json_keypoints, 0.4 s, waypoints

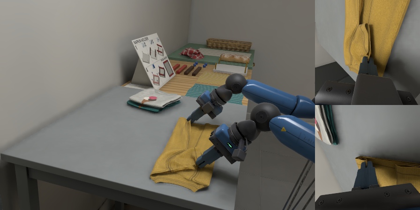R 503 -176 28, 67 1 -75, -75 0 -67, 3. L 405 140 33, 66 0 -75, -75 0 -66, 3. Base. Camera 314 917 480, 27 -90 -34, -95 -31 6
{"right": {"points": [423.4, -176.4, 117.3, 511.8, -175.5, 35.3, 494.8, -175.5, 20.2]}, "left": {"points": [325.2, 139.4, 122.9, 396.1, 139.7, 25.4, 413.1, 139.7, 40.4]}, "base": [0.0, 0.0, 0.000]}

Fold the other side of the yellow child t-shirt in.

{"right": {"points": [418.4, -176.4, 117.9, 514.0, -175.5, 42.4, 482.8, -175.5, 14.5]}, "left": {"points": [325.1, 139.3, 122.6, 388.9, 139.7, 18.9, 420.1, 139.6, 46.5]}, "base": [0.0, 0.1, 0.000]}
